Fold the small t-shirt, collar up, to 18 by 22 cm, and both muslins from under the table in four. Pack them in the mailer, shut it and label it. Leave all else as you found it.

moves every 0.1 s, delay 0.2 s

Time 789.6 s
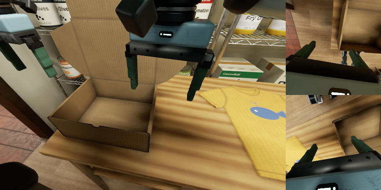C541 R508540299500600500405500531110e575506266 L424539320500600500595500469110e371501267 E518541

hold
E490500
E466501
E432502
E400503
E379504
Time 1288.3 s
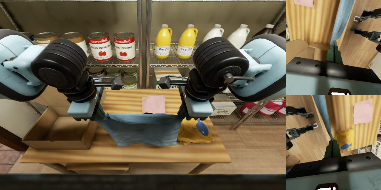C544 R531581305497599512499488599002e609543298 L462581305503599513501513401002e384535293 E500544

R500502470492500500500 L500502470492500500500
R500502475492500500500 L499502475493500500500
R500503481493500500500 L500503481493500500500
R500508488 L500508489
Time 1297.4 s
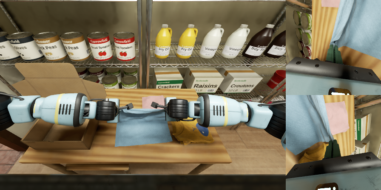C544 R532629351498580560498440580002e605570296 L463628349499580560502560420002e392563297 E500544

R502509490496498500500 L502510484495498500500
R501511490495498500500 L502510484495498500500
R501510490494498500500 L502510485495498500500
R501511490494498499500 L501511485495498500500
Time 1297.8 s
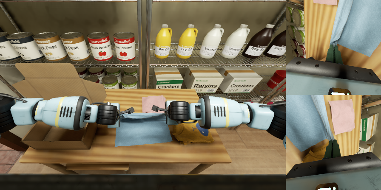C544 R532632346497584554496446584002e606570296 L464632342497584554505554416002e393565298 E500544

R502511490495498499500 L501511485495498500500
R501512490495498500500 L501511485495499500500
R501512489495499500500 L502511485495499500500
R501512490495499499500 L502512485494498499500
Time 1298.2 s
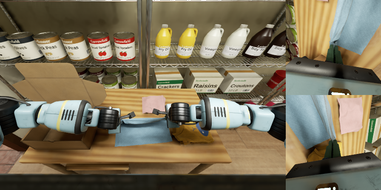C544 R533637342497588548493452588002e607571295 L464637336496588548507548413002e394568297 E500544

R501511490495498499500 L501512485494498499500
R501511490495498500500 L501512486495498500500
R502512490495498500500 L501512486495498500500
R502512490494498500500 L502512486494498500500e502504500
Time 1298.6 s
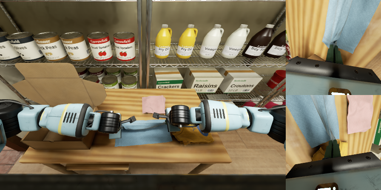C544 R533642338496591541490459591002e607573294 L465642329496591541509541409002e394571297 E500544

R502511490493499499500 L502511485494499499500e502503500
R501511490493499499500 L501512485494499499500
R501512490494499499500 L501512485493498499500
R501509492495499499500 L501509489494498500500
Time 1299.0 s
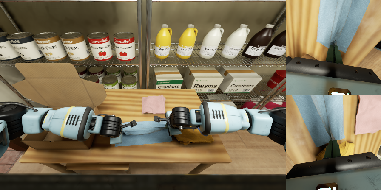C544 R534647333496595532488468594002e607574294 L466647323496594533512533406002e395573297 E500544

R501507494496499499500 L501506492496499500500
hold
hold
hold
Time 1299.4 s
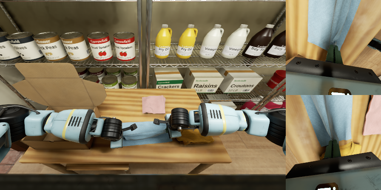C544 R534651330497597526486474596002e606575294 L466651318496597526514526404002e396575296 E500544

R500500500
hold
hold
hold
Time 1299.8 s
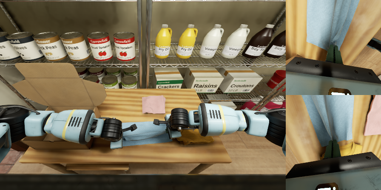C544 R534651330497597526486474596002e606575294 L466651318496597526514526404002e396575296 E500544

R500500500497500500500 L500501499498500500500
R500500500495500500500 L501501499495500499500
R499500500493500499500 L501501500493500499500
R499501500491500498500 L501501500491500499500
R499501500490500498500 L502501500490500499500
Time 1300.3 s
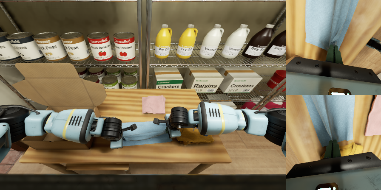C544 R534651330497598521486479597002e605575295 L467651318497598521514521403002e396575296 E500544

R499500500490500499500 L502500500489500498500
R499500500489500499500 L502500500489500498500
R499500499489500499500 L502500500490500499500
R499501499490500499500 L502501500490500499500
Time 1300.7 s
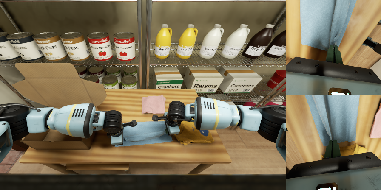C544 R534651330499600506486494599002e601574298 L467651318499600506514506401002e397574297 E500544

R500500500490500499500 L502501499490500499500
R499500500490500498500 L502500499490500498500
R499500500490500498500 L502500500490500498500
R499500499490500499500 L501500500490500499500
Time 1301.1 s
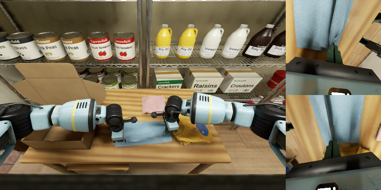C544 R534651330501600491486509599002e597574300 L468651318501600491514491401002e399575298 E500544

R499500499490500499500 L501500499490500499500
R499500499492500499500 L502499499492500499500
R499500500494500499500 L501500500494500499500
hold
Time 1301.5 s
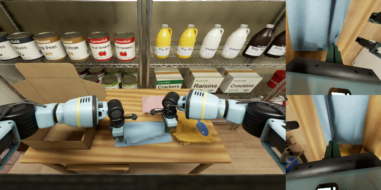C544 R533651330503597476486524596002e592575302 L469651318504597477514476404002e401576299 E500544

L500500500499500500500
hold
hold
hold
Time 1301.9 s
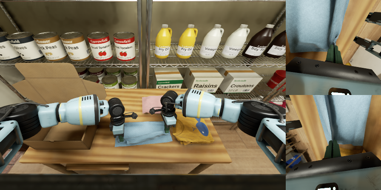C544 R533651330504596473486527595002e591575302 L469651318504596473514472405002e402576299 E500544

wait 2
R501502499 L500502500501500500500
R501504499502500500500 L499504499502500500500
R501506498503500500500 L499506497503500501500e498499500
R500507497504500501500e505499498 L498508497504500501500e498499500
R501509497504500501500 L498509498505500501500
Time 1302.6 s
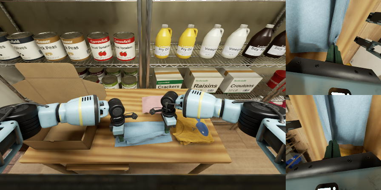C544 R533652329504597475486526596002e592576302 L469652318504597475514474404002e401576299 E500544

R501508498505500501500 L498508497504500500500
R500507498504500500500 L499507497503500500500
R500505499503500500512 L499505499503500500512
hold
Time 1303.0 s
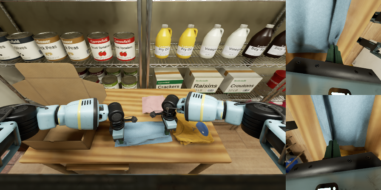C544 R533656328503598481486519597002e594576301 L468656316503598481514481403002e400577298 E500544

R501502501500500500520 L500502501501500500520
R500499502501500500500 L500500502
R500497503502500500509 L500497503502500501508
R500493503503500501500 L500493503503500501500
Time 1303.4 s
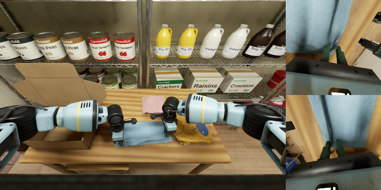C544 R534657328503598482486518597028e594577300 L468657316503599483514483402029e400577298 E500544

R500489502504500501500 L500489502504500501500
R500483502506500501500 L500482502506500501500
R500477502507500501500 L500476502507500501500
R500470503508500501500 L500471503508500501500
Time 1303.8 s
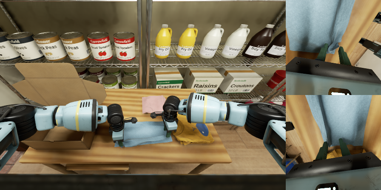C544 R533653329502599488486512598036e597574300 L468653317501599488514488402036e399574298 E500544

R500469503508500501500 L500469504508500501503
R500480502505500501500 L500480502
R500494501
L500500500500500500500
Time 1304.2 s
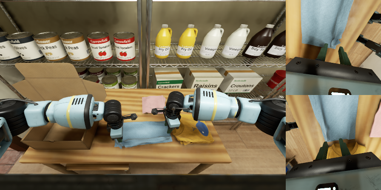C544 R533641331500600499486501599036e602568299 L468641319500600500514500401039e396569299 E500544

hold
hold
hold
R502499503500503499500 L504500500501497500500
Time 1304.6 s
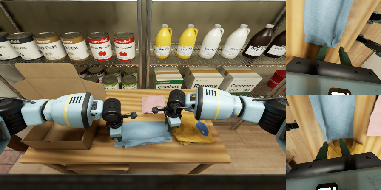C544 R534641331500600500486500599036e602568299 L468641319500600500514500401039e396569298 E500544

R504499506500508499500 L510500500501494500497
R505499510499512500500 L516500499501490499500e512501506
R507499513499515500500 L520500498502487499500
R506498514499517499500 L522500498502486499500
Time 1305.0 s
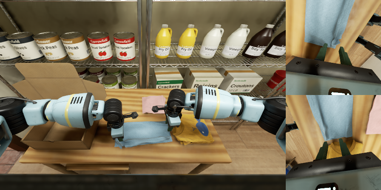C544 R535641332501600499493501600036e601568299 L471641319500600501520501402036e399569300 E500544

R505498514499518499500 L523500498502487499500
R505499513499517500500 L523500499503487499500
R505499512499517500500 L523500499503486499500
R504499511499517499500 L523500499502486499497
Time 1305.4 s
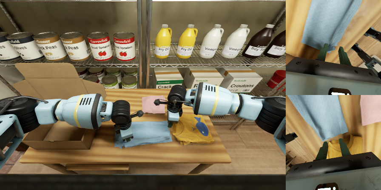C544 R537640338501600497518502598036e600568300 L480640318501600504539504408036e407572303 E500544

R503499511499517499500 L523500499502486498500
R502500510499517500500 L522500500502486498500
R502500509499517500500 L522500500502486499500
R502500508499517499500 L524500500503487499500
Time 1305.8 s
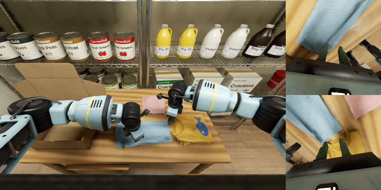C544 R539640343501600495542504590036e598569301 L490641318502600508558506419033e415575304 E500544

R502500508499517499497 L524500500503487499500e523503504
R501500507499517499500 L524500500502486499497e524502503
R501500505499517499500 L523500501502486499500
R501500504498516499500 L524500501502486498500
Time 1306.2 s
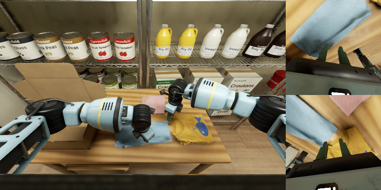C544 R539640347501600494564504577033e596569302 L500640318501599512573508432033e425577306 E500544

R501501503497516499500 L526501501502485498500
R499502504497516498500 L529501504502484498500
R497503503497516497500 L531502505501484498500
R496505502496516497500 L532504507501483497500
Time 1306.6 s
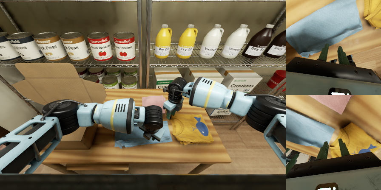C544 R540640349501600490581505558033e594570303 L511641319500599514587507450030e436580305 E500544

R495505503496517497500 L533504508501483497500
R495507503496517497500 L532506508501484497500
R495509502496516497500 L530507508502484497497e532501493
R496511501495516497500 L525509507501483497500
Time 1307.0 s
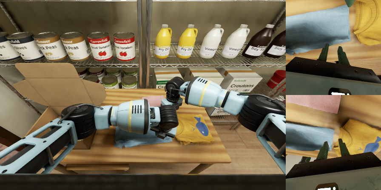C544 R538642350502599484593504536033e588572304 L525643322499599515596505474030e451583303 E500544

R496512501496516497500 L520510506501484497500
R497515500497514498500 L512514504501486498500
R498518500497510498500 L506516502501489498500
R499521500498506499500 L503519501501494499500
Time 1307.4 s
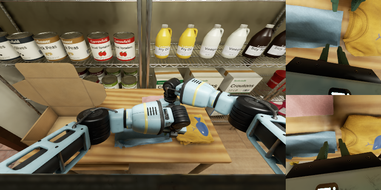C544 R536647350502597478599501513033e582575305 L535647325499599516600501498027e461584299 E500544

R500521500 L501520500
R501513500 L500513500
hold
L500500500
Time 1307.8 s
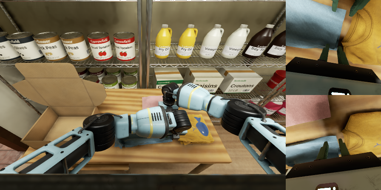C544 R536655350501597475600500505033e579579305 L536655325499599517600500506027e463588296 E500544

hold
hold
R500501500 L499501500
R500502500500500500503 L499502500500500500503
